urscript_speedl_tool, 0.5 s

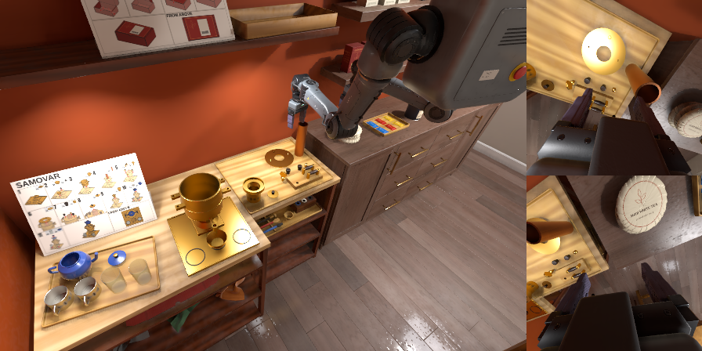R 444 640 1201, 0 100 0, 96 0 28, 94. L 185 709 1184, 0 100 0, 72 0 69, 76. Base. Camera 1732, 2 67 74, 100 -3 0

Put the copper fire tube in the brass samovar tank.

speedl(in_tool([0.000, 0.000, 0.000, 0.00, 0.00, 0.00]), a=5) # right
rq_move(0) # right
speedl(in_tool([0.013, 0.131, 0.004, 0.01, 0.00, -0.06]), a=5) # left
rq_move(49) # left
set_base([0.000, 0.000, 0.000])
